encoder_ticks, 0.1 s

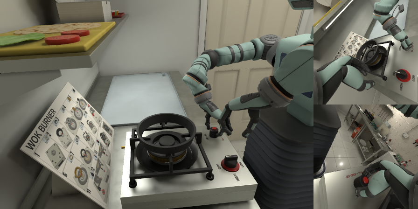R joints 89 21 -68 71 136 -83 -35, 459 101 108, 0 0 -100, -49 87 0, 36, tips 12 15 104, 20 63 105, 5 63 106. L joints 95 96 -75 108 127 -66 16, 497 310 256, 0 0 -100, -82 57 0, 22, tips 13 -22 104, 20 -56 105, 5 -56 105. Torso joints 240. Base. Camera 721 668 537, -8 -88 -47, -99 12 -4
3057,2290,1274,2852,3596,1103,1654,36,12,15,104,20,63,105,5,63,106,3124,3143,1197,3274,3490,1301,2228,22,13,-22,104,20,-56,105,5,-56,105,240,0,0,2048

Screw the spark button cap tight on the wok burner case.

3074,2216,1295,2718,3710,916,1510,36,13,15,104,20,63,105,5,63,106,3124,3143,1197,3275,3490,1301,2230,21,13,-23,104,20,-56,105,5,-57,105,240,0,0,2048
